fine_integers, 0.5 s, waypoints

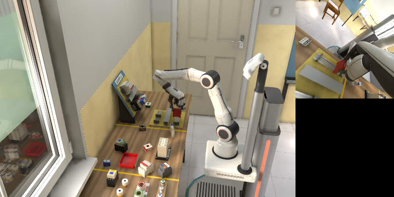R 429 -235 109, 0 15 -99, -100 -3 0, 22, tips 21 37 177, 22 98 178, 9 63 89, -14 60 80, -31 59 73. Camera 184 1550 1215, 22 -84 -49, -97 -24 -3
42886,-23459,10938,-21690,21113,1639,2168,2140,3741,17658,2158,9750,17786,908,6328,8883,-1407,6017,8002,-3088,5913,7268

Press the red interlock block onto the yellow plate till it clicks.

42457,-23334,8558,-21806,21005,1621,671,2240,6141,17058,2461,7470,17192,907,6330,8875,-1425,6051,7963,-3033,5909,7267
